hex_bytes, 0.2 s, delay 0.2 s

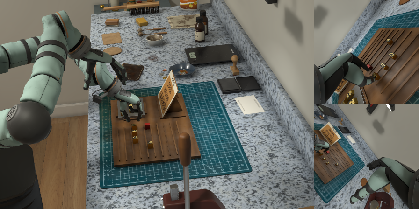R -181 626 1247, 0 100 0, 96 0 27, 81, tips 13 -10 103, 18 89 104, 3 90 105. L -138 893 1500, 3 100 4, -100 3 1, 9, tips 13 -24 104, 13 -55 105, 5 -35 60. Base. Camera 952, -3 49 87, 100 6 0

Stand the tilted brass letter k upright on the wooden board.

80080080080080080000080080080080080080080080080076E81480D895764993E078008008008008008008017F880E800800800
